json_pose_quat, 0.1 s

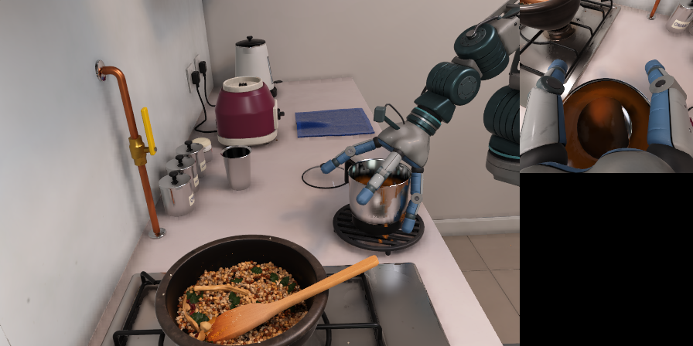R 522 27 81, 63 25 -74, -21 -85 -48, 160, tips 0 -95 157, 94 0 157, 0 95 157, -95 0 157. Camera 664 766 520, 8 -89 -45, -100 -4 -8
{"arm": {"position": [0.522, 0.027, 0.081], "rotation": [0.200, -0.914, 0.183, -0.303], "gripper": 0.160, "thumb": [0.000, -0.095, 0.157], "index": [0.094, 0.000, 0.157], "middle": [0.000, 0.095, 0.157], "ring": [-0.095, 0.000, 0.157]}}

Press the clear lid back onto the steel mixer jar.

{"arm": {"position": [0.513, 0.023, 0.093], "thumb": [0.000, -0.094, 0.157], "middle": [0.000, 0.093, 0.157], "ring": [-0.094, 0.000, 0.157]}}
